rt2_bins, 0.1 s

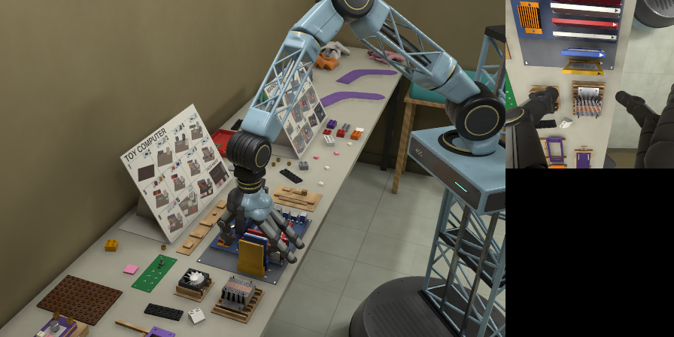R 742 77 119, -3 1 -100, -77 64 2, 95, tips 0 -64 176, 30 125 157, 0 54 178, -30 124 157. Camera 1098 1171 1015, -27 -82 -50, -95 30 1

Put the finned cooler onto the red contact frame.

0 139 140 121 128 128 128 115 128 130 128 128 128 128 128 128 128 128 128 128
